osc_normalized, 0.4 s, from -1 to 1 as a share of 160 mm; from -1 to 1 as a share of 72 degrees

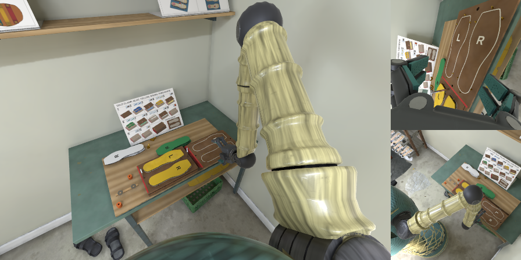R 609 -413 145, 81 3 -58, -58 -7 -81, 112. Base. Camera 125 -37 844, 67 -32 -67, -43 -90 0

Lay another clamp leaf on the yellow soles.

[-0.105, -0.236, 0.012, 0.036, -0.080, 0.027, -1.00, 0.000, 0.000, 0.000]
